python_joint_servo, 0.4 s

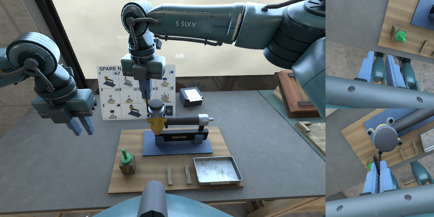R joints 108 6 -97 75 -71 90 -98, 474 29 325, -1 0 -100, -24 -97 0, 4. L joints 90 55 -76 124 -83 101 -110, 367 201 290, 1 -1 -100, 0 -100 1, 24. Torso joints 458. Base. Head -3 42. Camera 113 -5 592, 74 -4 -67, -5 -100 0
right.servo_j([1.889, 0.107, -1.697, 1.314, -1.234, 1.566, -1.713])
right.gripper.move(0.004)
left.servo_j([1.563, 0.956, -1.327, 2.159, -1.444, 1.760, -1.923])
left.gripper.move(0.024)
torso.move(0.458)
base.move(0.000, 0.000, 0.000)
head.move(-0.052, 0.739)

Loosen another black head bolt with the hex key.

right.servo_j([1.929, 0.074, -1.758, 1.262, -1.173, 1.535, -0.886])
right.gripper.move(0.000)
left.servo_j([1.563, 0.956, -1.327, 2.158, -1.444, 1.760, -1.923])
